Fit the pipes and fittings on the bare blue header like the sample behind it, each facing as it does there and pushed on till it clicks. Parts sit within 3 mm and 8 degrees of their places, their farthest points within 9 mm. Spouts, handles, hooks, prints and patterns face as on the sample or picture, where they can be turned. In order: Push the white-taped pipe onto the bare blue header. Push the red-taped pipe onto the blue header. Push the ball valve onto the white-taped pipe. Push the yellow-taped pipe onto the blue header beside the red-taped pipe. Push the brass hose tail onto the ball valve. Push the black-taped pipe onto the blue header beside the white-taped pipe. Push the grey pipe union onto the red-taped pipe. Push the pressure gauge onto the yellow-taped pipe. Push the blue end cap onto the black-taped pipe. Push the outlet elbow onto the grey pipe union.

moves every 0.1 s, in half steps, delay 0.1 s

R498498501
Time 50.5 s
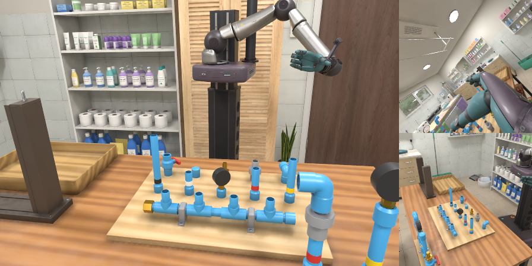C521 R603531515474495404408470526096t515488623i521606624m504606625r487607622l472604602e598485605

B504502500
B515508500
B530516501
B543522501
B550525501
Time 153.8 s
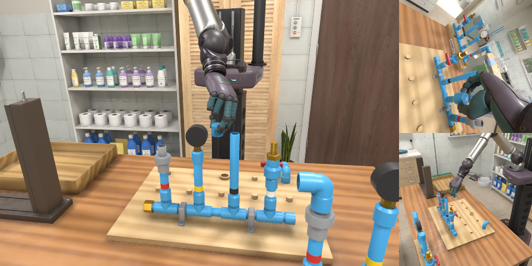C521 R514559424472595486544500410022t515526624i524564625m506563626r490543556l478542551e494464528

R542416401499514498500
R542432404499514498500
R532466425499510498500
R521498453499506498500
R508512480
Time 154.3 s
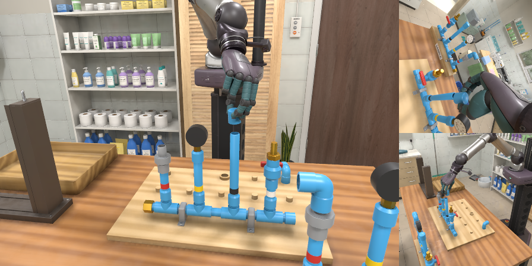C521 R522548405472595489537499407022t515526624i524564625m506563626r490543556l478542551e502472518

hold
hold
hold
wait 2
R497504502501500502500
R494510502503500505500
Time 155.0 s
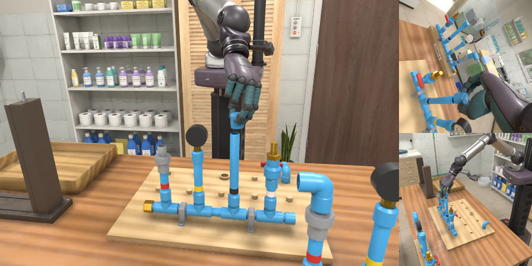C521 R523550404472595488536499407022t515526624i524564625m506563626r490543556l478542551e503474517

R494514502
R496516501
R497518502
R497520502
R500514503
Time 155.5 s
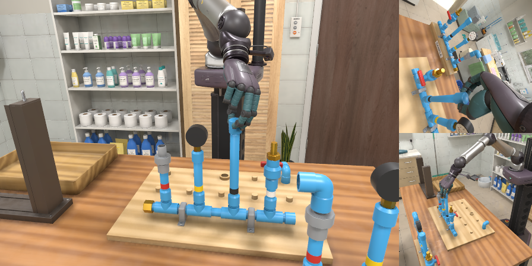C521 R522554404470595490536501407022t515526624i524564625m506563626r490543556l478542551e504476516

hold
hold
hold
R498508504t501518495i499493498m500490496r500500501
R498520504t503530489i498486496m499485493l501500501
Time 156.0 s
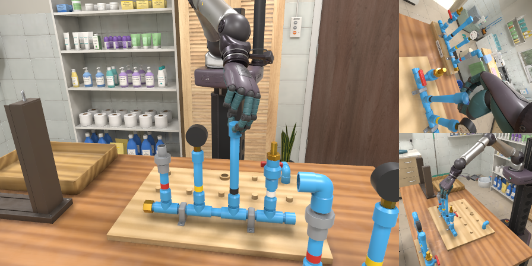C521 R522555404470595490536501407022t515526624i524564625m506563625r490543556l478542551e504476516

R498528504t505540482i497481493m499479490
R500530503i497481493m499479489
R500528503t504540482i496480492m498479489
R501530504t505541481i496481493r500501499l500500499
R499532506i496482493
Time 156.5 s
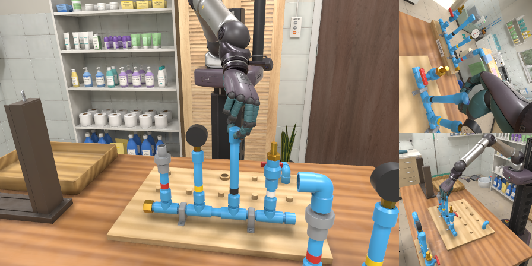C521 R522559404470595489536500407020t512526624i523562624m509562625r490543557l479542551e505478515

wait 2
R496526505
hold
R496522505t508540483i499485495m497482492
R496506505t506533488i499489496m497485494
R496490505t506528491i499491498m498487496e490502503
